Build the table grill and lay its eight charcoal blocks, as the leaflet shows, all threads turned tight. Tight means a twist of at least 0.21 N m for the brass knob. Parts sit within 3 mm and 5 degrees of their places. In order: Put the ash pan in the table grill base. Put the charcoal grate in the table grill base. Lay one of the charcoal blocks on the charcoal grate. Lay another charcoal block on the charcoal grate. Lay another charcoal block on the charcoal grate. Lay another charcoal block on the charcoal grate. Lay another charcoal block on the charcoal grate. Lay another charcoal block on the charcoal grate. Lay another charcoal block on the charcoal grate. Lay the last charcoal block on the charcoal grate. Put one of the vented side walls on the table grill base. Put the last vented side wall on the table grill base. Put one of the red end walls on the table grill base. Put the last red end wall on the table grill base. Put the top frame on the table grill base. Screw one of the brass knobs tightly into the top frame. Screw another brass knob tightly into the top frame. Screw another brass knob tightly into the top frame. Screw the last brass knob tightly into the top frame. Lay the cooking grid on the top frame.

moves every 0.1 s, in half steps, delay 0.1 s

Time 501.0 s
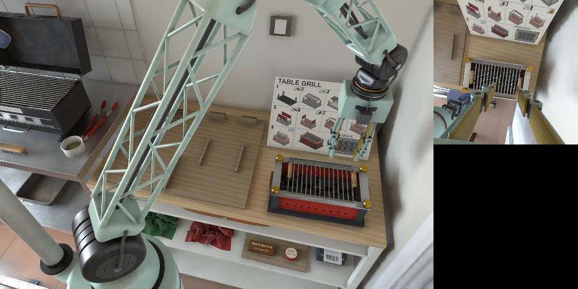C546 R591692424498600501597502478060e511533383

hold
hold
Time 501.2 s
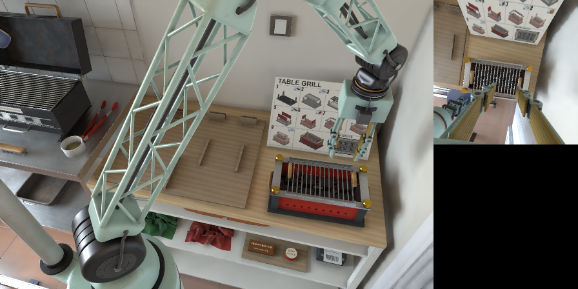C546 R591692424498600501597502478060e511533383

hold
hold
hold
hold
hold
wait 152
done
